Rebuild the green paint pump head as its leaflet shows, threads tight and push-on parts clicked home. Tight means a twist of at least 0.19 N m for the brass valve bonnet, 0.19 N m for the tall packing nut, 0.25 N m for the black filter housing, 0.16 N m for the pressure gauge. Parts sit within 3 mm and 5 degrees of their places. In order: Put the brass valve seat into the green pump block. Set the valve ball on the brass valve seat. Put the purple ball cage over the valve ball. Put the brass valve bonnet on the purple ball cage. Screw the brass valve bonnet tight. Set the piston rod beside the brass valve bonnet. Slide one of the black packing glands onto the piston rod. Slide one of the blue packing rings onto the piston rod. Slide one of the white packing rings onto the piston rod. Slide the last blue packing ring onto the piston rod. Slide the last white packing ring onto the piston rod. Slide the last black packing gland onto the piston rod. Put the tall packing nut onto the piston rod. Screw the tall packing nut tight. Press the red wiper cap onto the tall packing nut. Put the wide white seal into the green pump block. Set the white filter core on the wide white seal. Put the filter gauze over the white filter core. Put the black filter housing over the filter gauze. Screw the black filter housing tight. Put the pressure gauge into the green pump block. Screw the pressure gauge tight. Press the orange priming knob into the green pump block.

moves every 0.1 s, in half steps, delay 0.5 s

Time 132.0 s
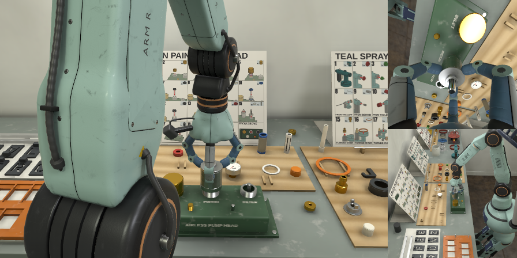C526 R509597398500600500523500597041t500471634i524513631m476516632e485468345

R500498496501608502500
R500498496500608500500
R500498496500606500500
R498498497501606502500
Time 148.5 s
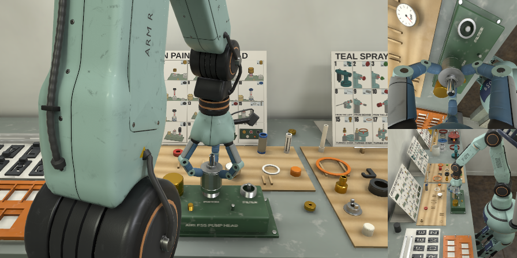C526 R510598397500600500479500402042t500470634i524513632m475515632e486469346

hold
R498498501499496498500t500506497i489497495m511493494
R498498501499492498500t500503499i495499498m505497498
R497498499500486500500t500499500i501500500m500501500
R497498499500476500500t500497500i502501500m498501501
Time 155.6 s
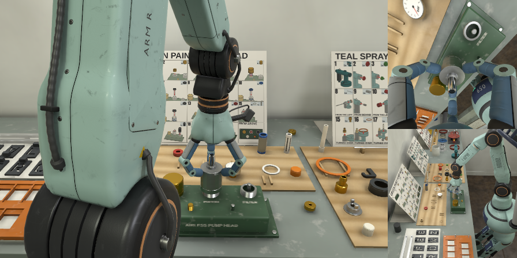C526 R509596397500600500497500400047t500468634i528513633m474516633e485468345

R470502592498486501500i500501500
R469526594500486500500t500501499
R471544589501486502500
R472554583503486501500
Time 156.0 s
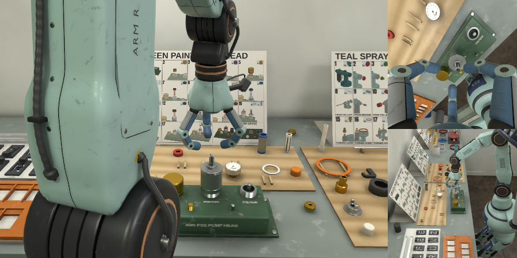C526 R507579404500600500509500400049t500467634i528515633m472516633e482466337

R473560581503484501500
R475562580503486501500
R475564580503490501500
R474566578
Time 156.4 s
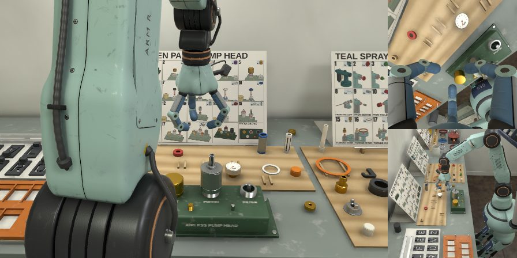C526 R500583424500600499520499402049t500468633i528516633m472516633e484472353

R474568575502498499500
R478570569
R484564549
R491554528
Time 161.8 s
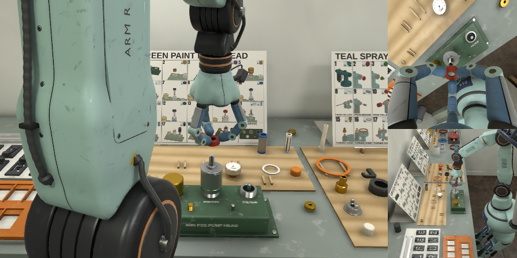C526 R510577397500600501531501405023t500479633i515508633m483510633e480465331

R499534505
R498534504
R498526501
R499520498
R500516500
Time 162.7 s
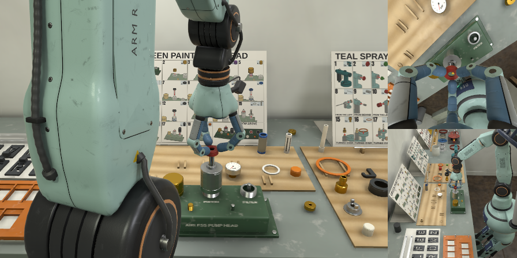C526 R509584397500600500531500405023t500479633i515508633m483510633e482465336

R500516500
R500514500t500508495i491496495m512493492
R500508500t500507496i492496496m511494493
R500510500t500508496i490495494m512492492
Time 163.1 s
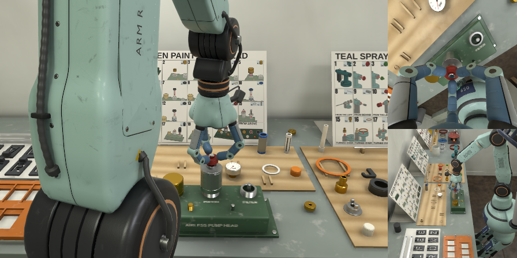C526 R509590397500600500530500405023t500479633i515508633m483510633e483467340

Rt500509495i489494493m513492491
R500510500t500510494i487493492m514491490
hold
hold
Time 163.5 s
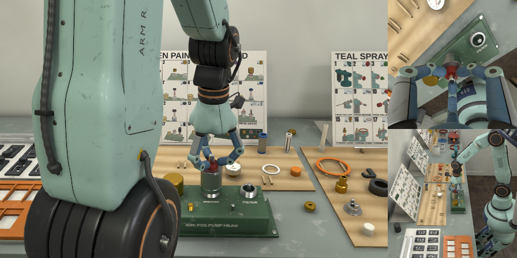C526 R509592397500600501530500405023t500479632i516509633m483510632e484467342

R500506500
R500504500
R500500500
R500496500
hold
R498496501t500509495i488494493m513492491
Rt500510494i487493492m515491490
hold
Ri487493491
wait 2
R500496500t500505497i493496496m508495495
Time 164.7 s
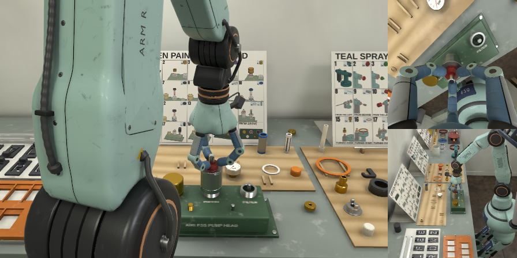C526 R509592397500600500531500405023t500479633i515509633m483510633e484467341

Rt500499500i499500500m501500500
R500494500t500498500i502501500m498501500
R501490502500496500500t500495500i504502500m496502500
R505468504500480500500t500490500i512507499m490505499
R514450513500464500500t500490500i512507499m490506500
R540466532500454500500t500494500i509505499
R564496555498452501500m496502500
R576528567497454499500i501501500
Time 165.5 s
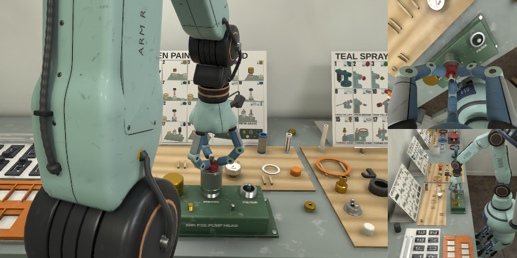C526 R509591397500600500532500405026t500477633i517509634m482511633e484467341

R576548567499454498500
R574556563502454499500
R573558562502454499500
R573558562502456499500
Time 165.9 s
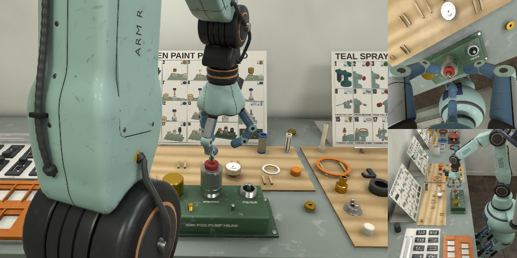C526 R517584404499600500560501420047t500468633i528516633m473516633e486468344

R574558563502460499500
R571560563501476497500
R567564558
R548562542
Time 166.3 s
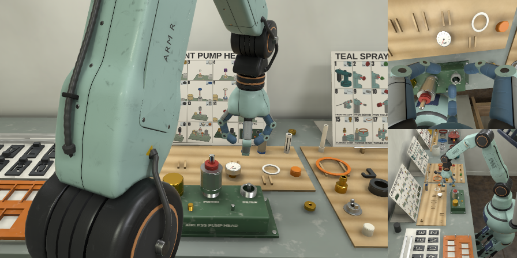C526 R533595419499600499584500445048t500468633i528516633m472516633e498478362

R529554525
R512532512
R502510503502500499500
hold
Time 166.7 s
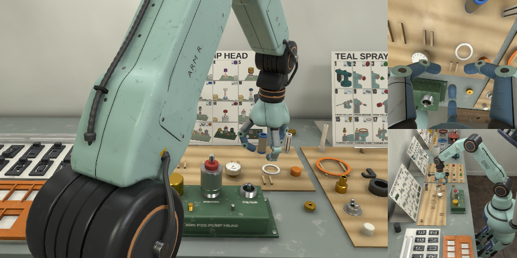C526 R549608433499600499593500462048t500468633i528516633m472516633e510493376

R500500500
hold
hold
hold
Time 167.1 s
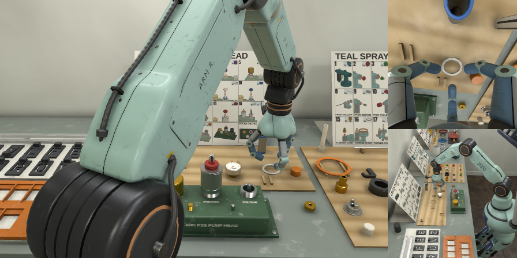C526 R553616436500600499593500462048t500468633i528516633m472516633e514499380

R500510500
R500518500
R501524502
R500524500
R500520500
R500512500
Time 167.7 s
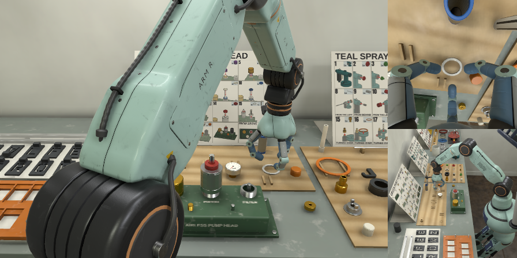C526 R553616436500600500593500462048t500468633i528516633m472516633e514500380

R500506500
hold
hold
Rt500504500i496498500m504498500
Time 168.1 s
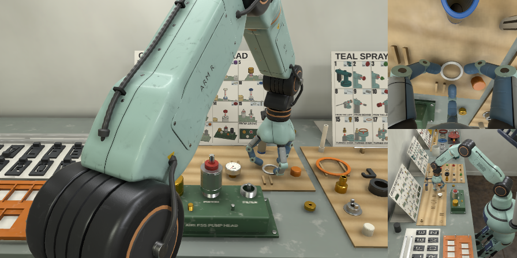C526 R553621436500600500593500462048t500468633i528516633m472516633e515502382

hold
Ri496497500m504498500
Rt500506500i496497500m504498500
Rt500503499i498499499m502499499
Rt500505497i495497497m505497497
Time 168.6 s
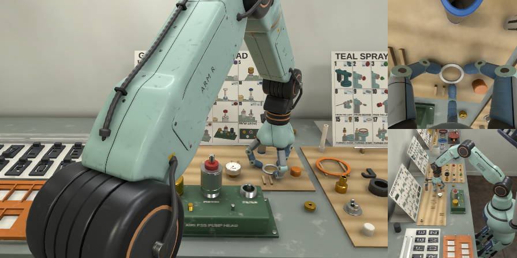C526 R553622436500600500593500462048t500468633i528516633m472516633e515503382

Rt500506497i494496496m506496496
R500502500t500506497i493495496m507495496
Rt500507497i492495496m508495496
Rm509495496
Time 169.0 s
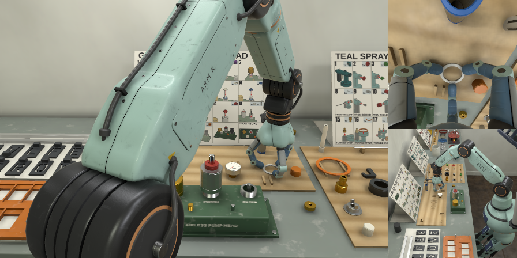C526 R553622436500600500593500462041t500472633i525514633m475514633e515503382

Rt500508496i491494495m509494495
R499498498
R496480493500504500500
R490458483500506500500
R477446460500508500500
R462446439500508500500
R455452427500508500500m510494495
R456458424500508500500
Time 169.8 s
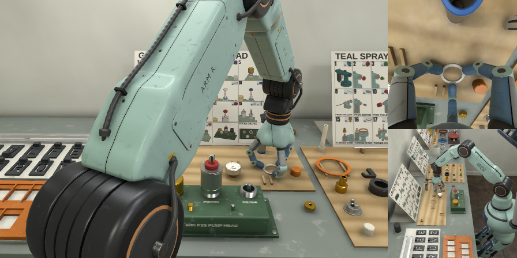C526 R553622436500600500592500462041t500472633i524515633m475514633e514501381

R455460422498508501500
R455460422498508501500
R454462421498508501500
R455470422498508501500
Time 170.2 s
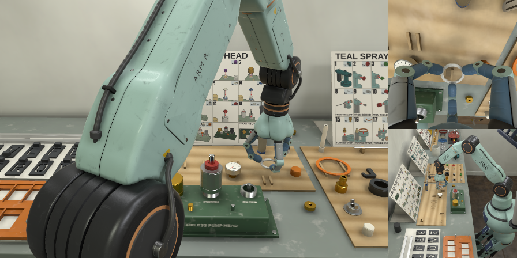C526 R547610426500600500590500457041t500472633i524515633m475514633e508488371

R466492441498508501500
R479512464498506501500
R490514483
hold
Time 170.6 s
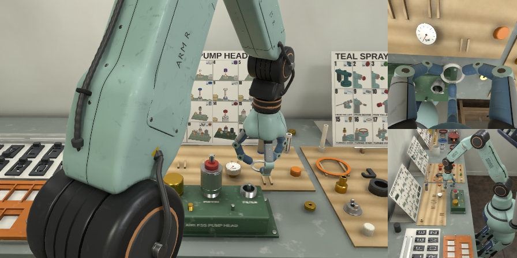C526 R538603411501600501588500452041t500472633i524515633m475514633e501478361

hold
hold
hold
hold
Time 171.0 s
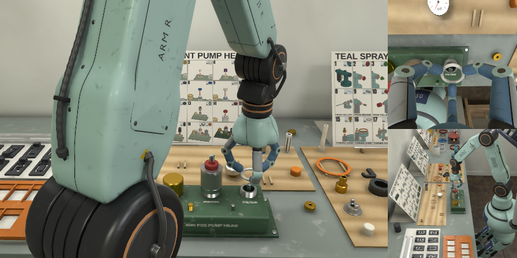C526 R530601397500600500585500447041t500472633i524515633m475514633e495472352

hold
R498516501
R498532504500502500500i491493495m511495495
R498532504500510500500
R498524501500520500500
R499518498500530500500
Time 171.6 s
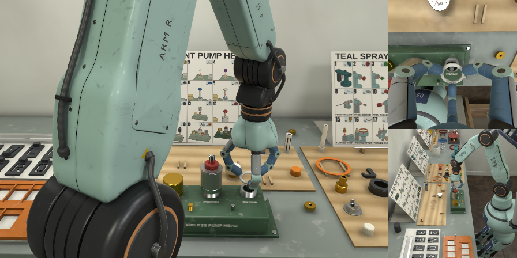C526 R530601397500600500585500447041t500472633i524515633m475514633e495472352

R502514499500534500500
R500518500500524500500
R500518500
R500510500
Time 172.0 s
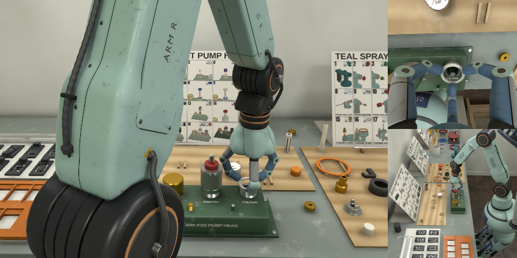C526 R530607398500600500582500442041t500472633i524515633m475514633e498475356

hold
hold
R500500500t500504498i495496498m505497498
Rt500500499i499500500m501500500
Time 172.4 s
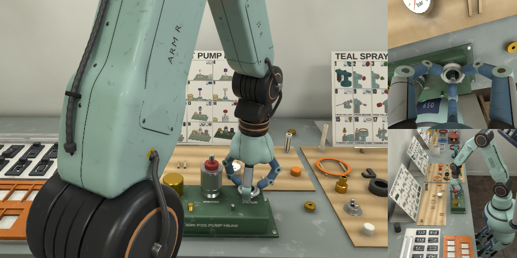C526 R530610397500600499570500428041t500472633i525515633m475515633e499476358

R500498500t500498500i502501500m498501500
R500492500t500495500i504502500m496502501
R502468503
R505440509
R517422525t500499500m499500500
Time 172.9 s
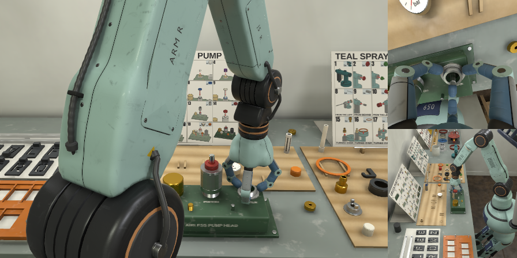C526 R530611397500600499569500428041t500472633i525515633m475515633e499477359

R532420546
R547444570
R557476585
R560498595
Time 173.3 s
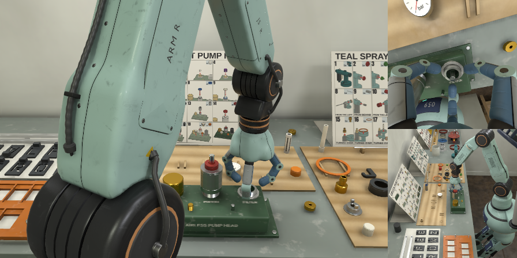C526 R530604398500600500569500428049t500467633i528516633m472516634e496474354

R561508596
R562510594
R562510591
R562510594
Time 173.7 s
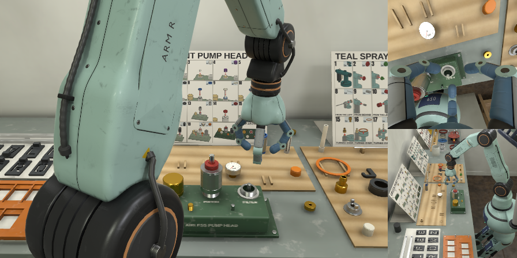C526 R540592412500600499569500428049t500467633i528517633m472516634e499476357

R563512595
R563516595
R560520590
R545530569
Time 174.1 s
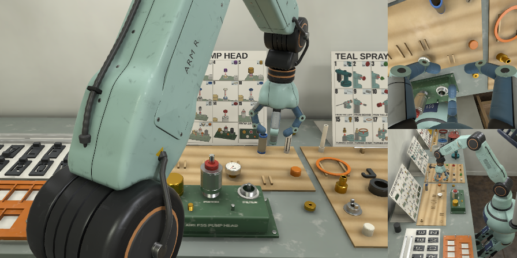C526 R553593433500600499569499428049t500467633i528517633m472516634e509488371

R530538543
R514526520
hold
R500500500
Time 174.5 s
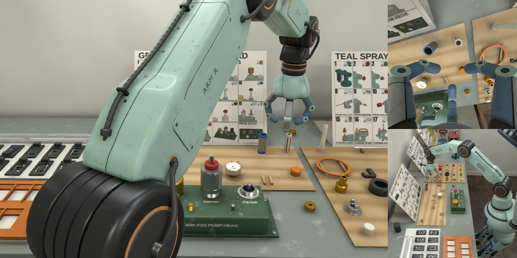C526 R564596451500600499569499428049t500467633i528517633m472516634e517503382

hold
R501500502
hold
hold
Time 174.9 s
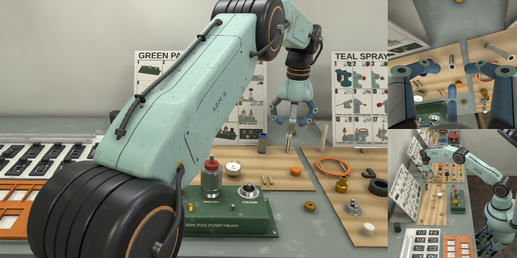C526 R569601459500600499569500428049t500467633i528517633m472516634e522520389

hold
R501508502t500505499i495497499m504498499
R501518502
R501524502
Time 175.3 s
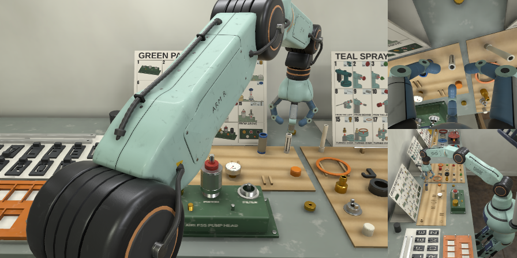C526 R569601460500600500569500428049t500467633i528517633m472516634e522520389

R501526502i496497500m505497500
R500524500t500502500i496498500
R500520500t500507500i496498500m504498500
R500514500t500505501i496498500m505497500
R500510500i496498500
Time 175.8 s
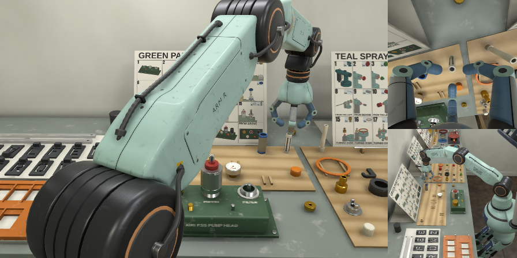C526 R570604460500600500569500428041t500472632i524514632m475514633e523521390

Rt500502500i496497500m505497500
R500502500t500503500i496497500m505497500
Rt500504500i496497500m505497500
R500502500t500504500i496498500m505497500
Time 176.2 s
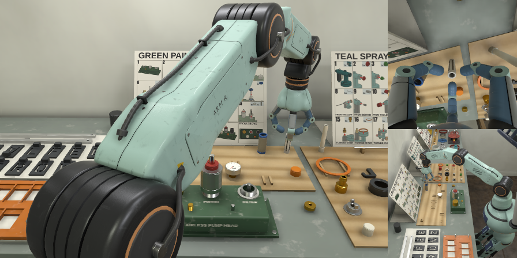C526 R570609460500600500569500428031t500477632i520512632m479512633e523523390

Rt500504500i496498500m505497500
Rt500504500i496498500m505497500
Rt500504500i496498500m505497500
R500502500t500501499i498499499m502499498
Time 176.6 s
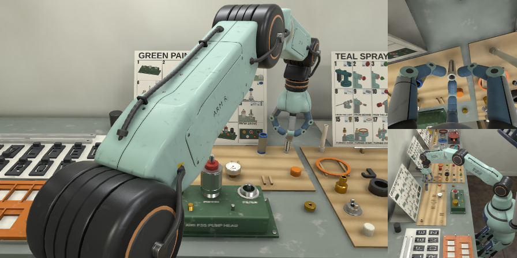C526 R570610460500600500569500428021t500480633i516509632m485508633e523523390

Rt500503497i495497496m506497495
Rt500505495i491495493m509495492
Rt500506496i491495493
hold
hold
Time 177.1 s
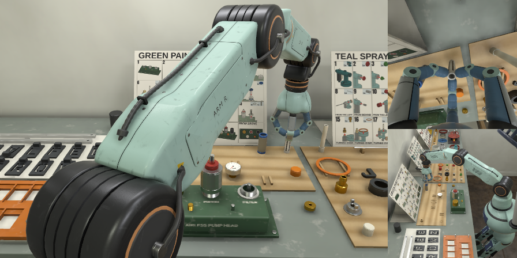C526 R570610460500600500569500428013t500484634i513507634m489506634e523524390

R500470500i492496495
R496442493
R477436465
R457446435
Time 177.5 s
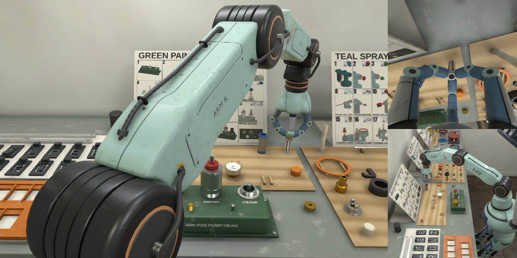C526 R570610460500600500569500428011t500484632i512506632m490506632e523524390

R447458417
R443468410501500502500
R441474411
R440474410
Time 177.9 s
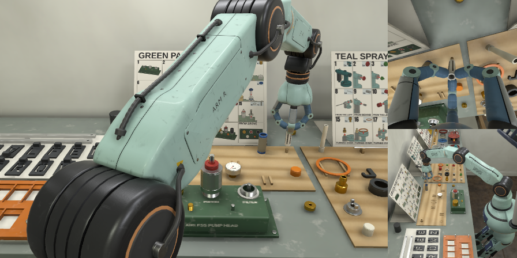C526 R569602458500600500569500428011t500484632i512507632m490506632e522520389

R440474410
R441476411
R441476411
R443476410
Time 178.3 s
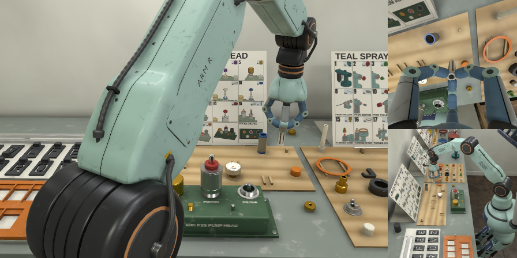C526 R556593438500600501569501428011t500484632i512507632m490506632e511491373

R442478409
R442484413
R457504435
R472520456
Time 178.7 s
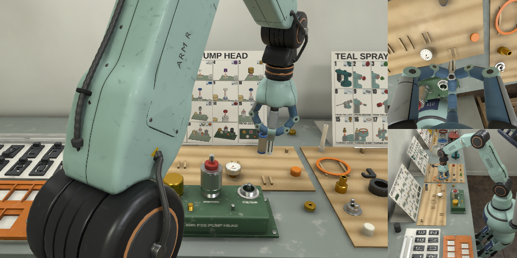C526 R543588418500600501569501428011t500484632i512507632m490506632e500477359

R486518480
hold
R500500500
hold
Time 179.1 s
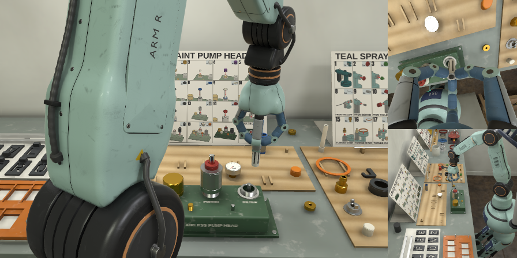C526 R532585400500600501569501428011t500484632i512507632m490506632e490469345

hold
hold
hold
R501516497
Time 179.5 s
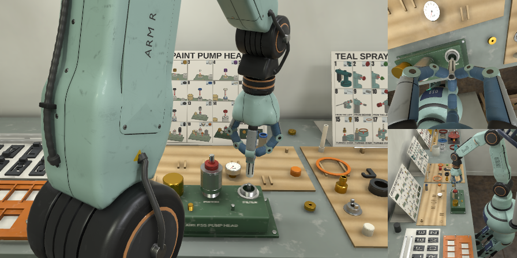C526 R530587397500600501569501428011t500484632i512507632m490506632e490468344

R500530496502504499500
R499528498502520499500
R499520498502534499500
R500520500502532499500
R500526500500522500500
R498526501500512500500
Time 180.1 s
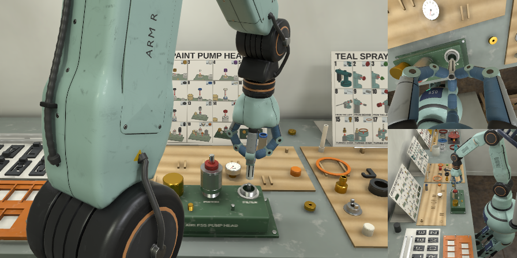C526 R530590397500600500569501428011t500484632i512507632m490506632e490469345

R498524501
R500514500
hold
hold
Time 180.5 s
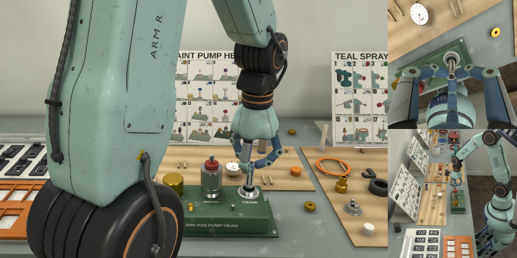C526 R530595396501600502552501415011t500484632i512507632m490506632e492470347

hold
Rt500503498i496497497m504497497
R500498500t500501500i499500500m501500500
Rt500498500i502501500m498501500
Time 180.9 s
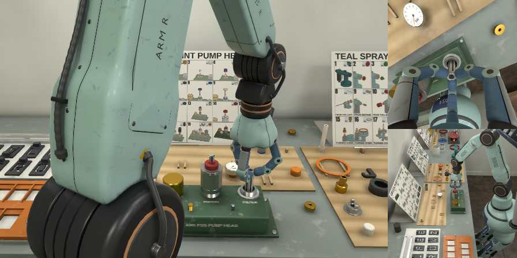C526 R530599397501600501549501413011t500484632i512507632m490506632e494471350

R502496503t500496500i503502500m497502500
R507484519t500489500i510505500m488507500
R512472540t500485501i513508500m485509499
R523478568t500491501i510506500m487507499
R532490590t500497500m493504498
R535500600m499501500
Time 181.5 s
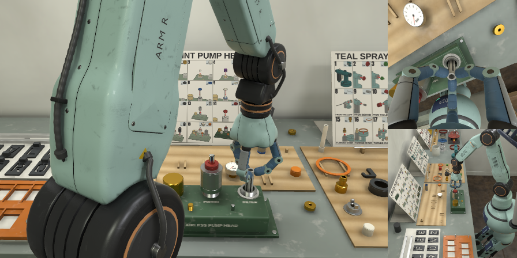C526 R530599397501600501550501413013t500483632i513507632m489506633e494471350

R534504603m501499500
R535506600500500500500i500500501
R535506600m502499500
R532506599
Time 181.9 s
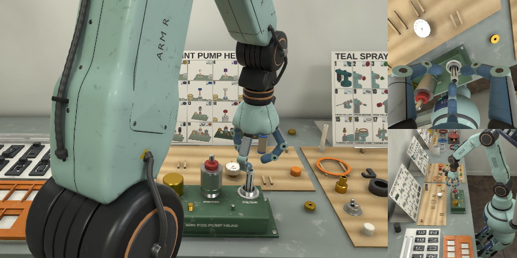C526 R534594407501600501550501413043t500470633i524514632m474515632e496474356

R534506598
R534510598
R531516593
R522526570500500500500
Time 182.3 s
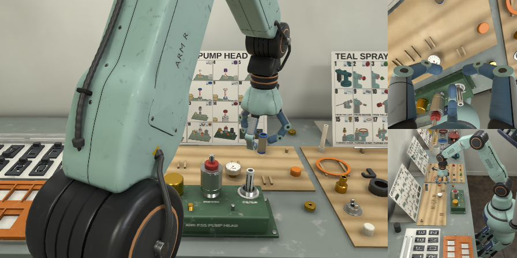C526 R540595427500600500550500413043t500471633i525515632m474515632e502482367

R516532544
R509522520
R503508505
hold
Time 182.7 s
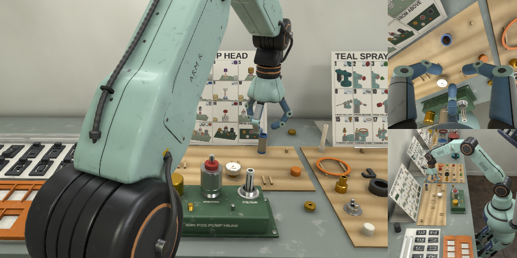C526 R548597452500600500550500413042t500471633i525515633m475515632e510501384

hold
hold
hold
hold
